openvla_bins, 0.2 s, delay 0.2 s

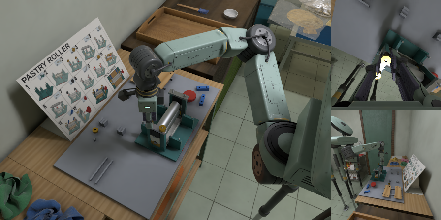R -52 35 837, -1 63 78, -1 -78 63, 21. Camera 845, 0 -63 -77

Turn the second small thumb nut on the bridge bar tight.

128 128 128 128 182 195 33
